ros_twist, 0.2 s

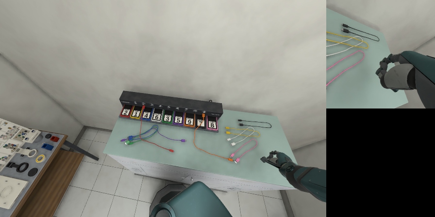R 493 80 129, 0 0 -100, 99 15 0, 0, tips 32 78 95, 29 110 121, 6 40 64. Base. Head 60 55. Camera -23 235 784, 29 50 -82, 87 -50 0

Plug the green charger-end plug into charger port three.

twist: {linear: {x: 0.000, y: 0.000, z: 0.000}, angular: {x: 0.00, y: 0.00, z: 0.00}}
gripper: {position: 0.000}
thumb: {thumb_x: 0.000, thumb_y: 0.000, thumb_z: 0.000}
index: {index_x: 0.000, index_y: 0.000, index_z: 0.000}
middle: {middle_x: 0.000, middle_y: 0.000, middle_z: 0.000}
cmd_vel: {linear: {x: 0.046, y: 0.002}, angular: {z: 0.47}}
head: {pan: 0.00, tilt: 0.00}
